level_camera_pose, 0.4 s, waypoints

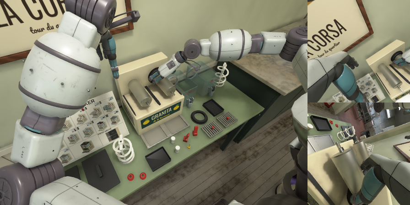R 24 601 722, -35 82 45, -79 0 -61, 81, tips 20 7 153, 30 109 154, 6 108 154. L -175 335 488, 0 100 -1, 49 0 -87, 118, tips 21 11 153, 30 -127 154, 6 -128 154. Base. Camera 869, -2 75 66, 100 2 0
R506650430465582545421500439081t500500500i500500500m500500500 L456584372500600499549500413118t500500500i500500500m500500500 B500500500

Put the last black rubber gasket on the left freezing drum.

R516635417466582545420500440083t502500500i500501500m500501500 L478595377500600500523500403116t500500501i500501501m500502500
